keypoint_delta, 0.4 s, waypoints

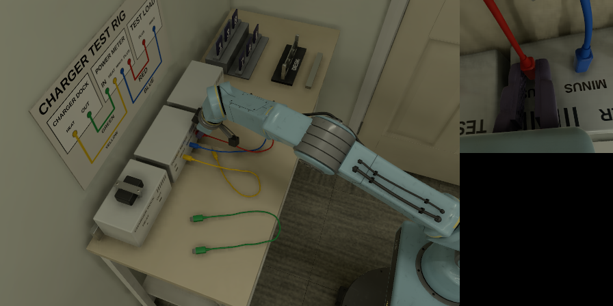R -119 919 708, -39 91 15, -36 0 -93, 11. Camera 967, -3 82 57, 100 3 0

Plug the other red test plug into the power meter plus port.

R500500500504500510496500489
